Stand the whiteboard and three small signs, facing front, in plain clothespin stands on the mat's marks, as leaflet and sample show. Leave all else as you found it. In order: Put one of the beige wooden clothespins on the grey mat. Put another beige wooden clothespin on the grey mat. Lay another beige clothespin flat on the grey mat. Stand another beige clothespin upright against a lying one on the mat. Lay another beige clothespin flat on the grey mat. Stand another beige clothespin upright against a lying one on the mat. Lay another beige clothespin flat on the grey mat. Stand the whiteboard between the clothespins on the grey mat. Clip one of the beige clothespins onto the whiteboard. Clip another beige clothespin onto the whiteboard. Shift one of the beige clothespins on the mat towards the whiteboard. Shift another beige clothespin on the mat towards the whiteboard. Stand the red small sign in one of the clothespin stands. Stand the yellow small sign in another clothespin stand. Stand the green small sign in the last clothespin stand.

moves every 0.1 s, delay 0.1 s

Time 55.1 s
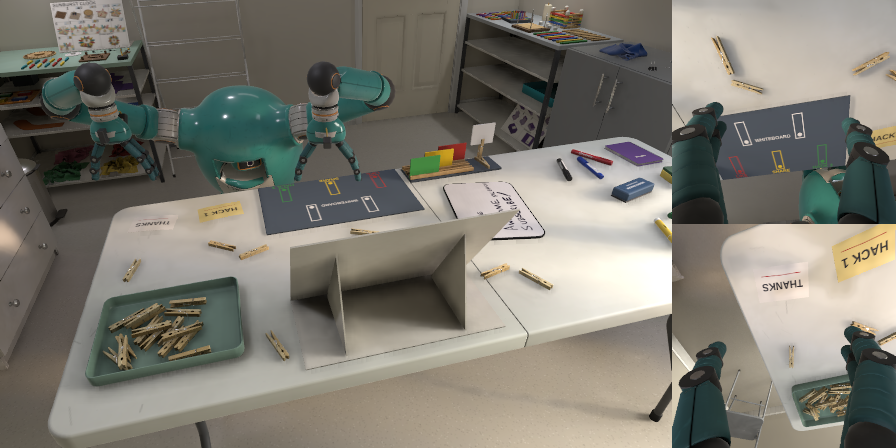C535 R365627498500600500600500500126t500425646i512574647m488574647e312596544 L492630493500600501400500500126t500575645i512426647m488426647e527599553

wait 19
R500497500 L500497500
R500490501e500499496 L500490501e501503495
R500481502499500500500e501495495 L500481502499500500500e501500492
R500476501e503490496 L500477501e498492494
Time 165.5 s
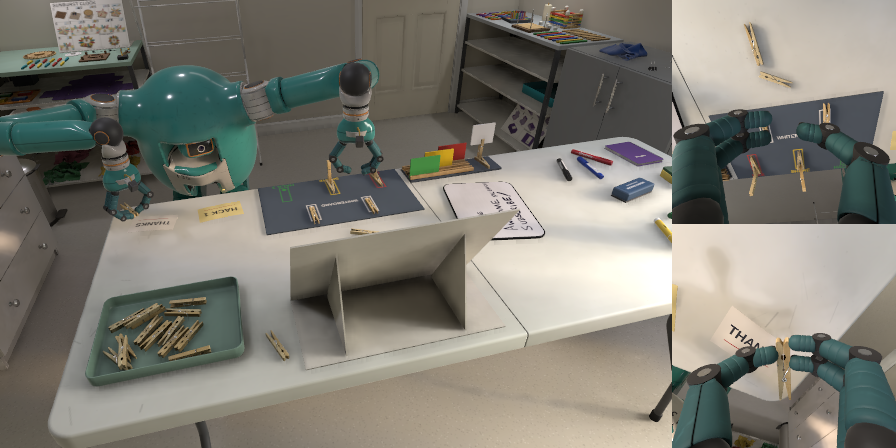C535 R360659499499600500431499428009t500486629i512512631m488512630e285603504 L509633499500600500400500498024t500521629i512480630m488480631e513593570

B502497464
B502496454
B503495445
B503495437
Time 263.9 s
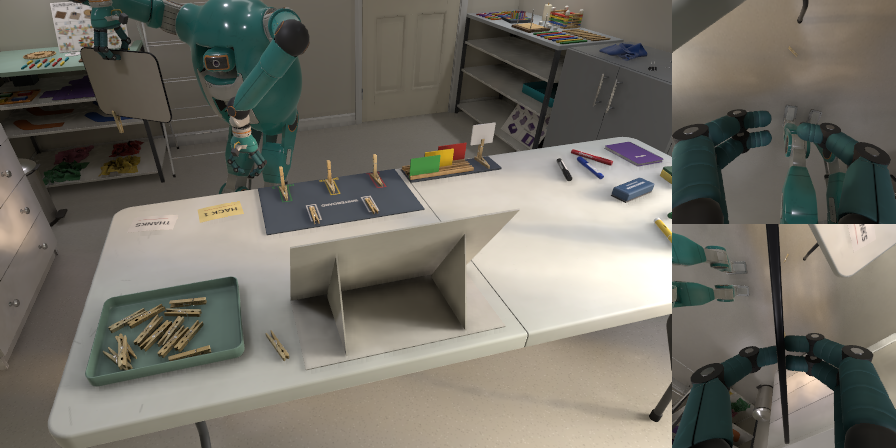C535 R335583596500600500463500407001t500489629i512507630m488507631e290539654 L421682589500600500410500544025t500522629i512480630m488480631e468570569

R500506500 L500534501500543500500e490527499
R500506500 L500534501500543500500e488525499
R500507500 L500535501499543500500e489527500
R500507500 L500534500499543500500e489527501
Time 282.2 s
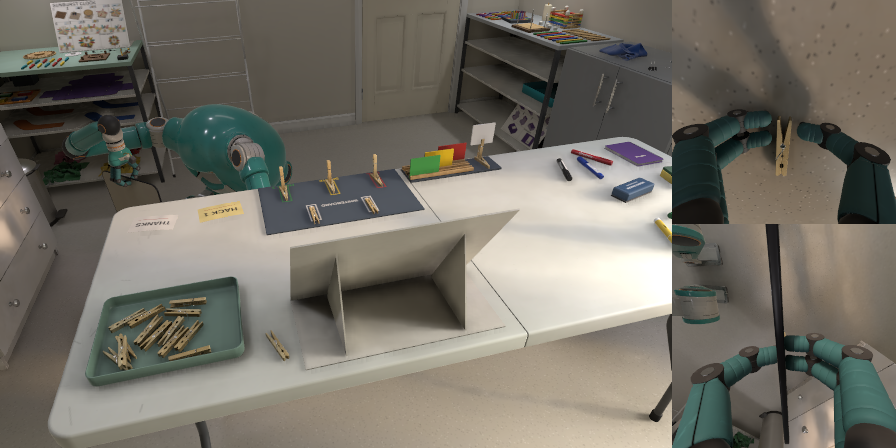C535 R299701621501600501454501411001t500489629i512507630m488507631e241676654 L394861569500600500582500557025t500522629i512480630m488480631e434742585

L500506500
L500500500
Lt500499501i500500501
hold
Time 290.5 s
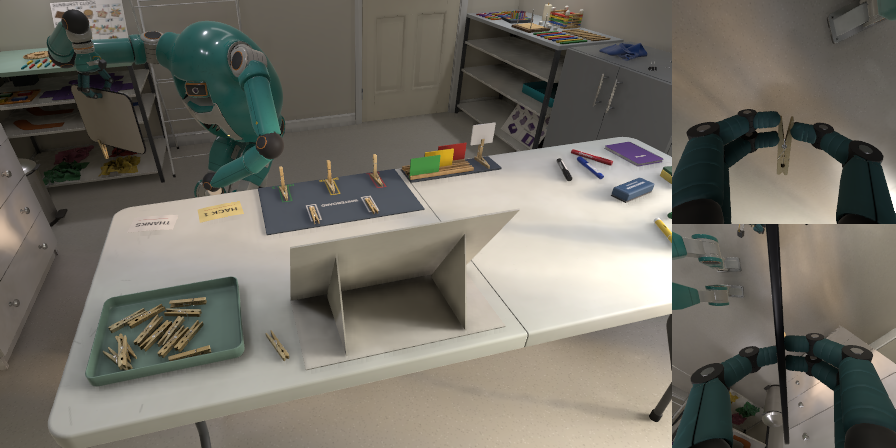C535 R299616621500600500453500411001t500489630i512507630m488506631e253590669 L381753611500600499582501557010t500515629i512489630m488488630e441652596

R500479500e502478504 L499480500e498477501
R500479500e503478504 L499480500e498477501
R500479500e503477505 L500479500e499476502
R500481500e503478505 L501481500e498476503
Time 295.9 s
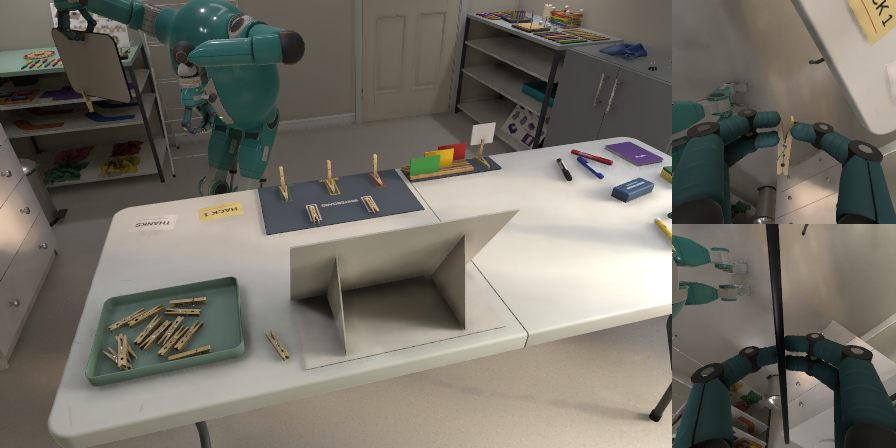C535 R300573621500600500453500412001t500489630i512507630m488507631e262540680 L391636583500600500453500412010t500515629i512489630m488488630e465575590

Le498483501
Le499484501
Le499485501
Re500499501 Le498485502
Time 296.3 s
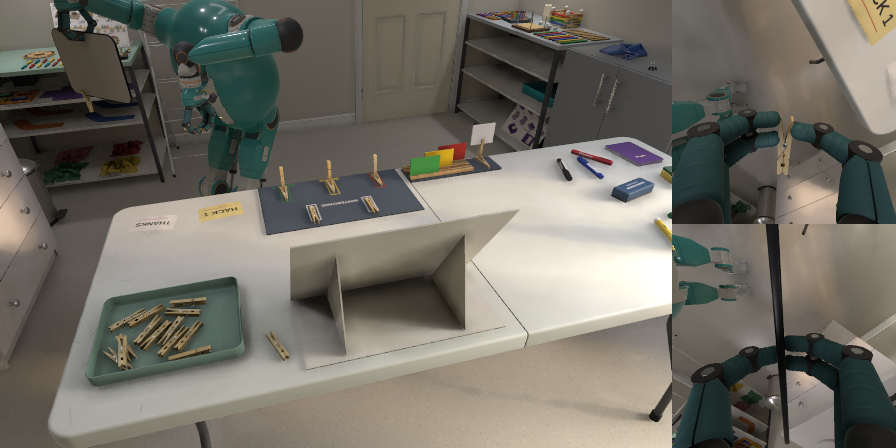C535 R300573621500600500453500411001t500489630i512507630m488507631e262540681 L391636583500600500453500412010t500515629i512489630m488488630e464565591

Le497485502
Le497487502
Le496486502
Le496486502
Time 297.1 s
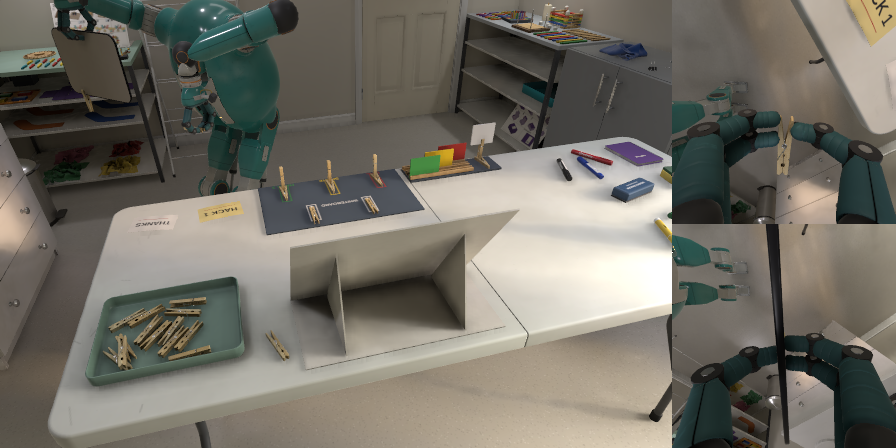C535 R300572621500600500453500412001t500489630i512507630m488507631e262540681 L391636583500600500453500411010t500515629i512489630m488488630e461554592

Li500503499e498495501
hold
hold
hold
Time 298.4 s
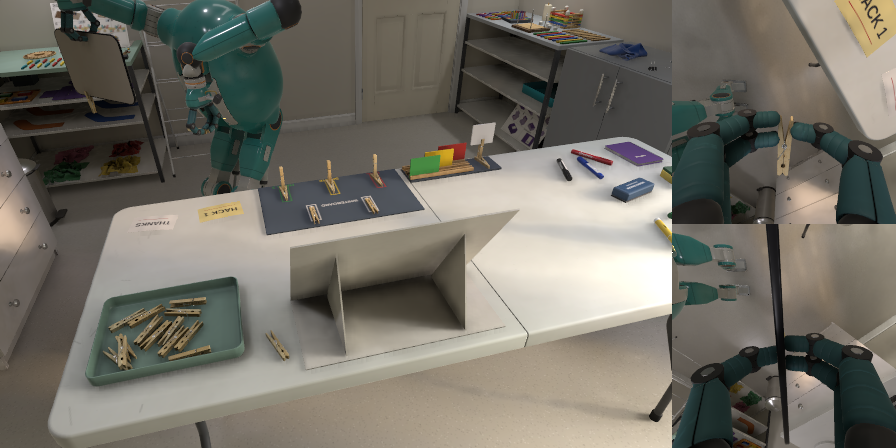C535 R305573617500600500454500411001t500489630i512507630m488507631e268540676 L396636579500600500454500411010t500515629i512488631m488488630e466551589

B501520502
B501522502
B501525502
B502527503
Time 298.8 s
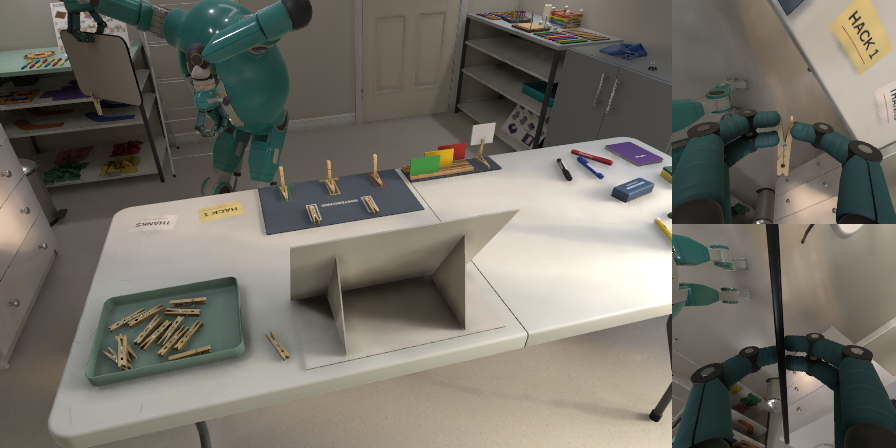C535 R314573611500600500454500411001t500489630i512507630m488507631e276540670 L405636574500600500454500411010t500515629i512488631m488488630e475551584

B502529503
B502530503
B502532503
B502533503
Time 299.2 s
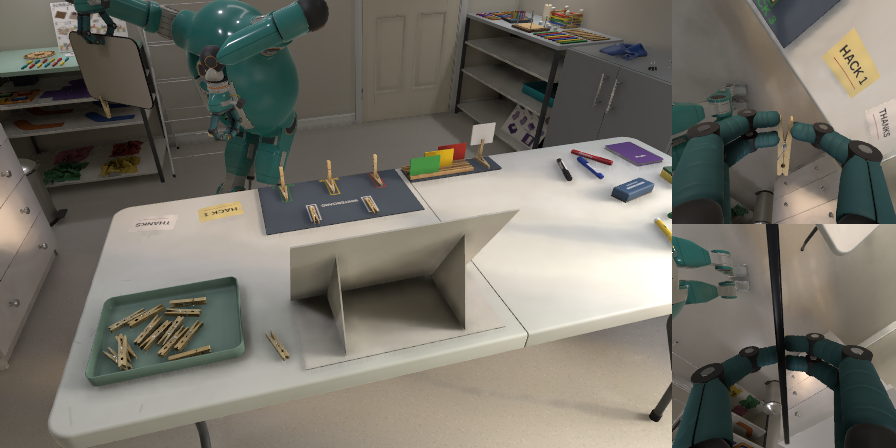C535 R326573603500600500455500411001t500489630i512507630m488507631e287540661 L417636566500600500455500411010t500515629i512488631m488488630e487551578

B502535504
B502536504
B502537504
B502538503
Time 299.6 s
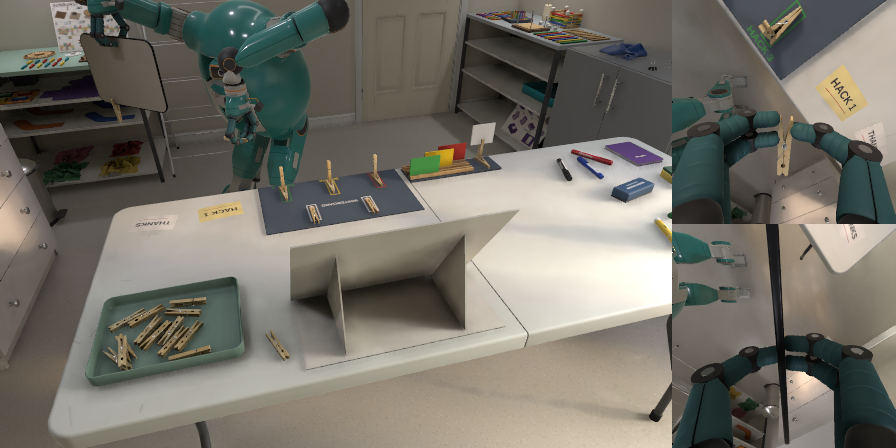C535 R340573593500600500456500410001t500489630i512507630m488507631e300540651 L432636558500600500456500410010t500515629i512488631m488488630e501551570

B502539504
B502540504
B502540504
B502540504
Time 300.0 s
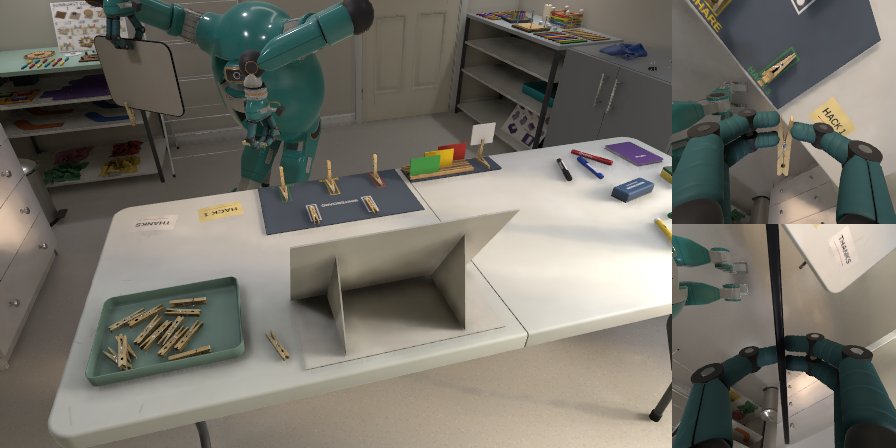C535 R356573583500600500457500410001t500489630i512507630m488507631e315540641 L448636549500600500457500410010t500515629i512488631m488488630e517551562

B503540504
B503539504
B502539504
B502539504
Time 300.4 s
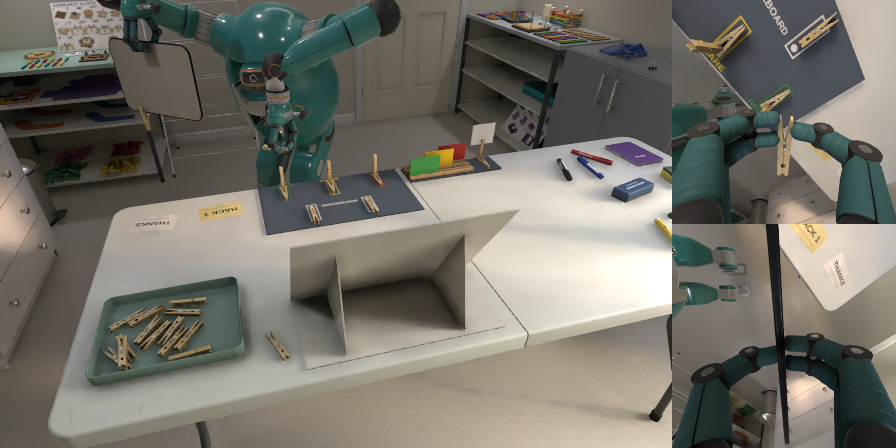C535 R371573573500600500458500409001t500489630i512507630m488507631e330540630 L464636540500600500459500409010t500515629i512488631m488488630e533551553

R501499501 B502538503
B502538503
B502537503
B502535504
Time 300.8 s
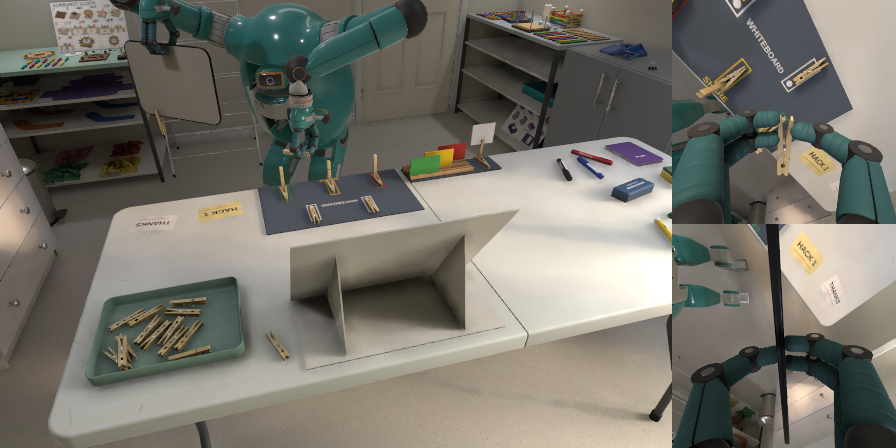C535 R386573564500600500459500409001t500489630i512507630m488507631e345540620 L479636531500600500459500409010t500515629i512488631m488488630e548551546

Li500504498m500503499 B502533504
B502532503
B502531503
B502529503
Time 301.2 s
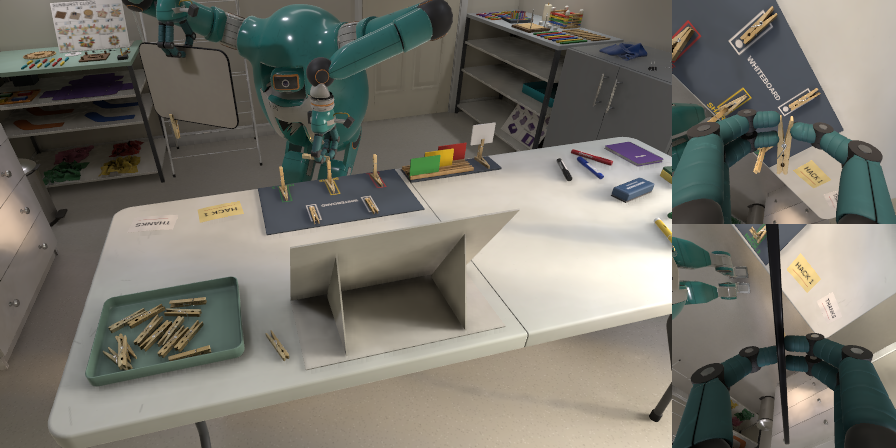C535 R398573556500600500460500408001t500489630i512507630m488507631e354540614 L491636525500600500460500408010t500515629i512488631m488488631e558551541

B502527503
B501525502
B501523502
B501520502
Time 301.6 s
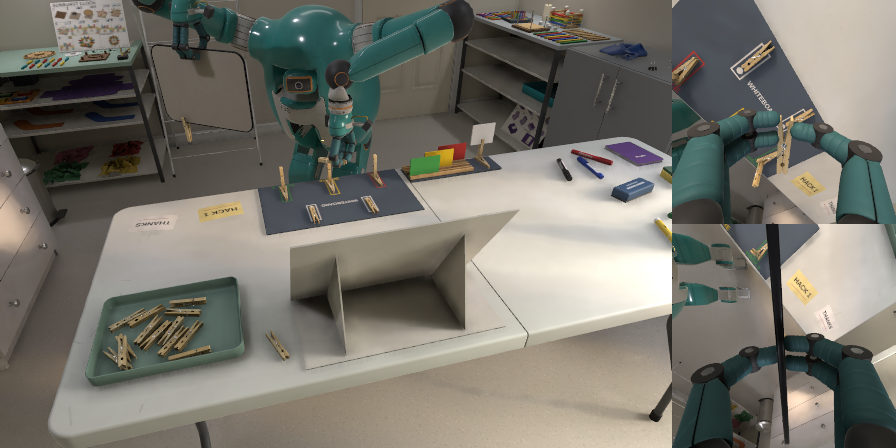C535 R409573550500600500461500408001t500489630i512507630m488507631e365540607 L502636519500600500461500408010t500515629i512488631m488488631e569551535

B501518502
B501516501
B501513501
B501510501
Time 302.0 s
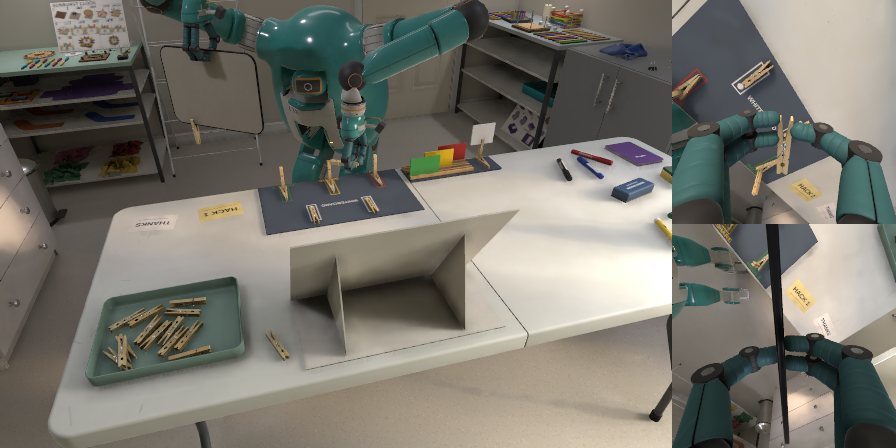C535 R416573545500600500461500408001t500489630i512507630m488507631e373540601 L510636515500600500461500408010t500515629i512488631m488488631e578551531

B501508501
B500505501
hold
hold
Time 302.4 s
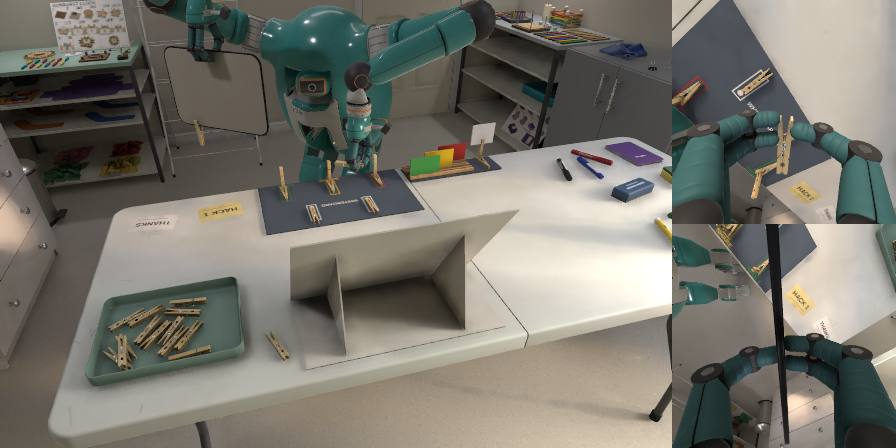C535 R419573544500600500462500408001t500489630i512507630m488507631e375540600 L512636514500600500462500408010t500515629i512488631m488488631e580551530

hold
hold
hold
hold
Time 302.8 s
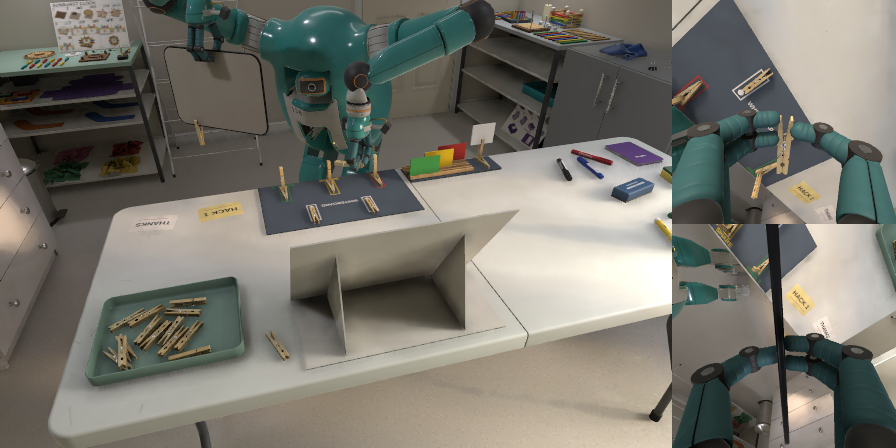C535 R418573544500600500462500408001t500489630i512507630m488507631e375540600 L512636514500600500462500408010t500515629i512488631m488488631e580551530

hold
L499500501500500501500
L493500504502500505500t500490494i500508496m500508496
L486500508505500511500t500484489i500513492m500513492
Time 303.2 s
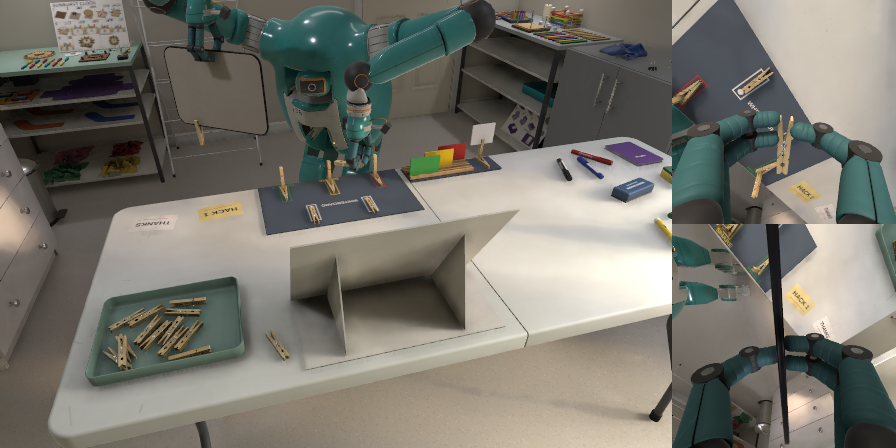C535 R418573544500600500462500408001t500489630i512507630m488507631e375540600 L511636515497600501462499408009t500515629i512488631m488488631e581552530

L480501512508500518500t500482488i500515491m500515491
L475502515511500524500t500483488i500514492m500516491
L474503516513501529500t500484489i500512494
L474503515514501533500t500483489
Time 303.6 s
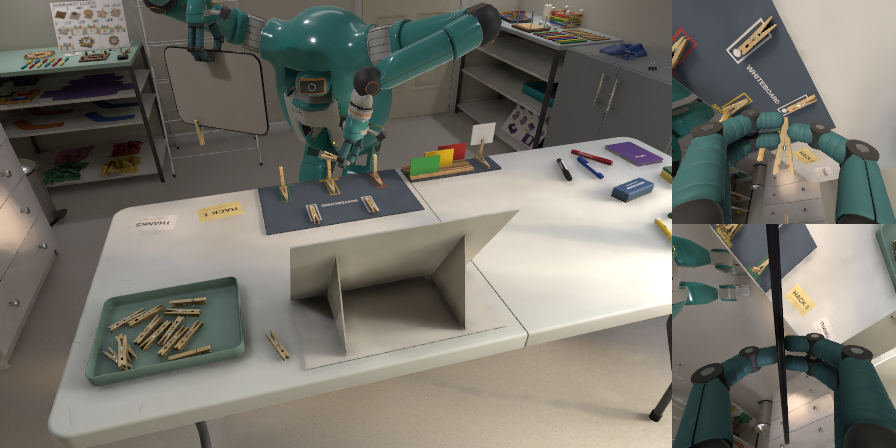C535 R418573544500600500462500408001t500489630i512507630m488507631e375540600 L500636521464592516461501408004t500512628i512492629m488490630e587556534

L477502512513500532500t500483488i500512493
L480502511512500529500
L480503511511500528500
L479504511511500528500
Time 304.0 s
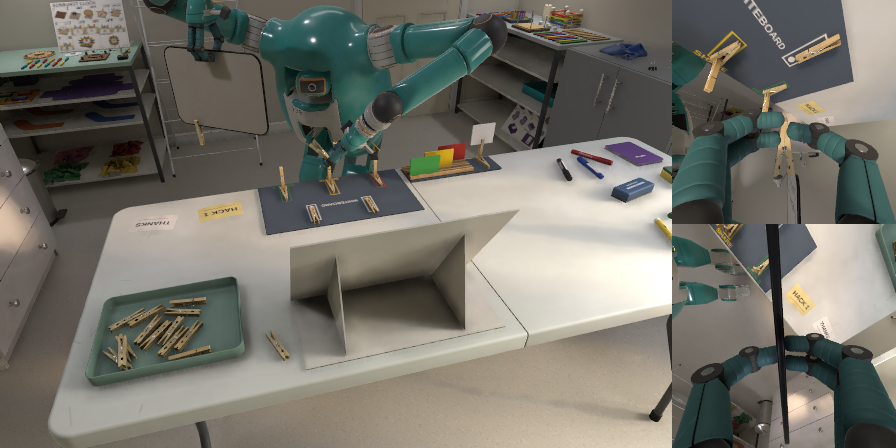C535 R418573544500600500462500408001t500489630i512507630m488507631e375540600 L489637527429564530461500408003t500511629i512492630m488490630e591563535

L479504511512499528500
L477504513512500528500
L474504515512500528500e488544486
L471503515510499526500t500485489i500511494m500514492e484547487
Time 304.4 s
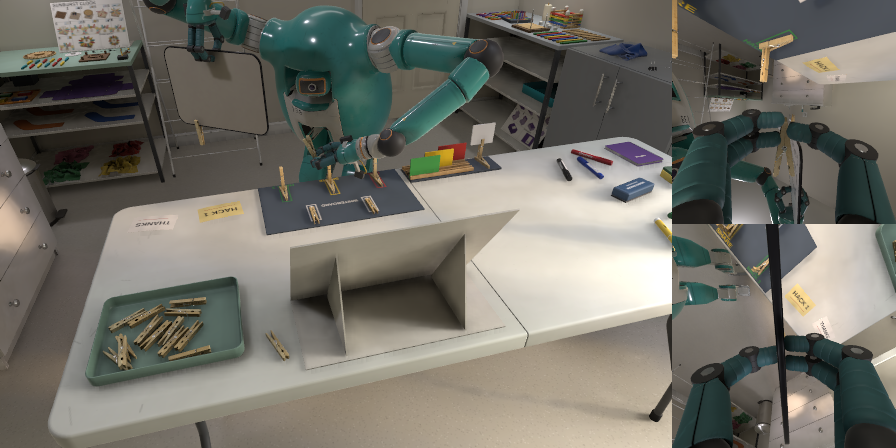C535 R418573544500600500462500408001t500489630i512507630m488507631e375540600 L479638533411525538461501408003t500511629i512492630m488490630e588578529

Rt500517488 L469503514509499523500t500484488i500512493m500515492e482548489
L469502515506499515500t500483487m500516491
L470501515502499506500t500485489i500511494m500514492
L470501515500500502500t500487490i500510495m500513493
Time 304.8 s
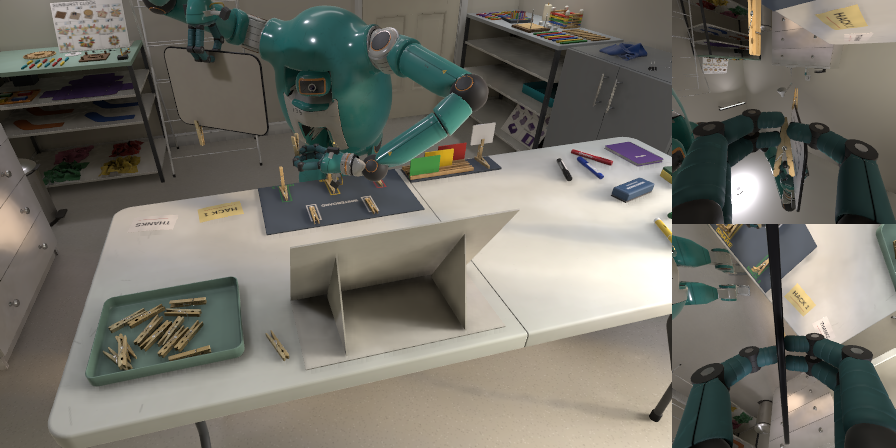C535 R418573544500600500462500408001t500489629i512507630m488507631e375540600 L467638538408501538462500408003t500511629i512492630m488490630e582593526

L469501514t500488491i500508495m500511494
L469501513
L469501513
L471501512
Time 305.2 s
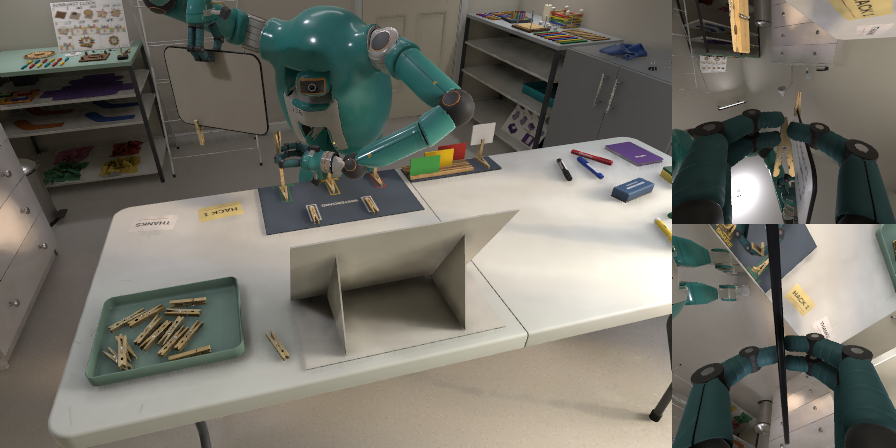C535 R418573544500600500462500408001t500489629i512507630m488507631e375540600 L453638544408500539461500408003t500511629i512492630m488490630e574601523

L474501511e480512495
L480501509
L487501506
L493500503
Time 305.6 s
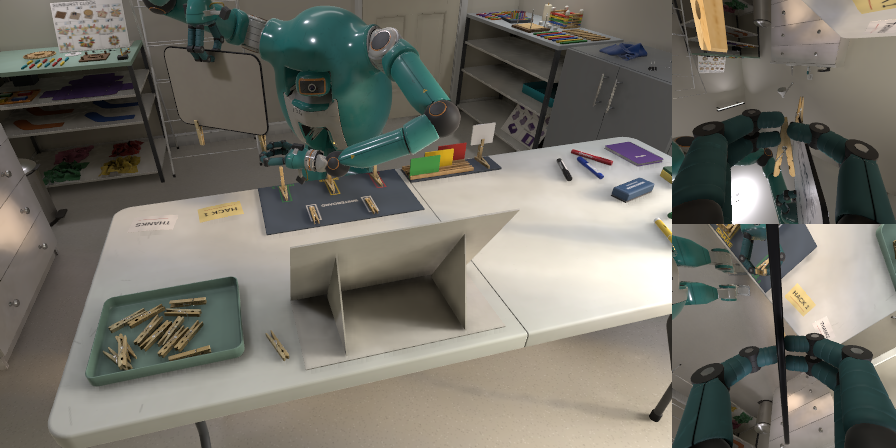C535 R418573544500600500462500408001t500489629i512507630m488507631e375540600 L443639548408500539461500408003t500512629i512492630m488490630e565607521

L497500501
hold
hold
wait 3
L498500495
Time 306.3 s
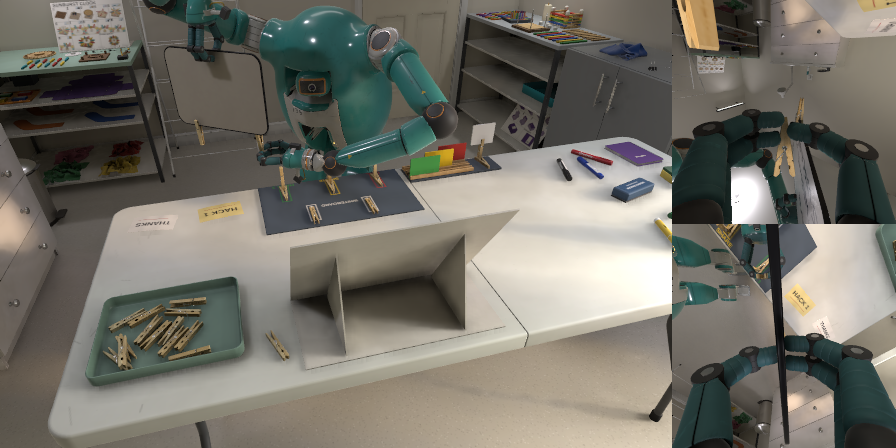C535 R418573544500600500462500408001t500489629i512507630m488507631e375540600 L442639549408500538462500408004t500512629i512492630m488490630e564608521

L496500490
L493500486499500500500
L492500484498500501500
L493500484498500501500
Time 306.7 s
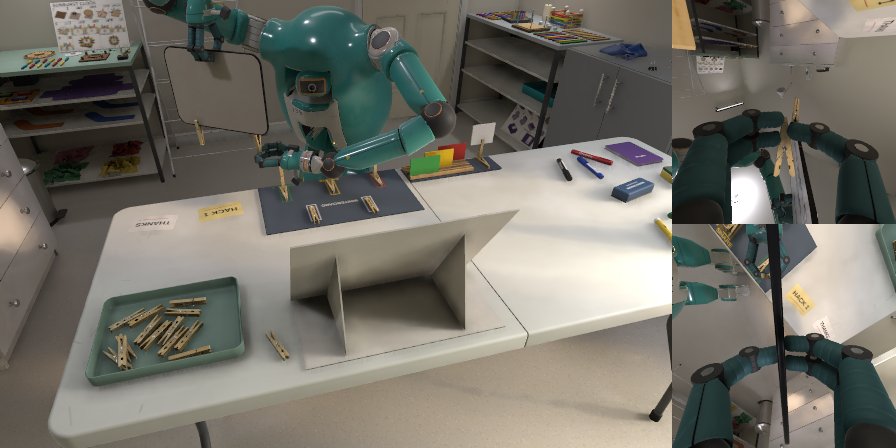C535 R418573544500600500462500408001t500489629i512507630m488507631e375540600 L440639544408500538462499408004t500512629i512492630m488490630e560607520

L494500486
L495500490499499500500
L496500493
hold
